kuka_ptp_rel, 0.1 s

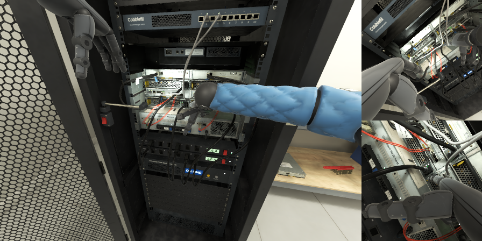R joints 126 3 -103 70 59 -62 53, 748 39 -18, 37 -19 -91, 88 39 28, 81, tips 94 -7 95, 33 140 99, 6 40 64, -13 37 59. L joints 154 49 -86 96 99 -102 49, 521 260 203, 0 0 -100, -100 0 0, 96, tips 17 13 122, 29 -106 123, 6 -107 125, -18 -107 121. Torso joints 154. Camera 241 21 230, 88 18 -44, 20 -98 0

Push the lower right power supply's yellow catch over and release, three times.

R: PTP_REL {A1 0.35, A2 0.34, A3 0.10, A4 1.51, A5 -0.22, A6 -0.77, A7 0.82}
R: GRIP(81.3)
R: SET_index({index_x -0.1, index_y 1.8, index_z -1.8})
L: PTP_REL {A1 0.01, A2 0.08, A3 0.02, A4 0.05, A5 0.01, A6 -0.01, A7 -0.01}
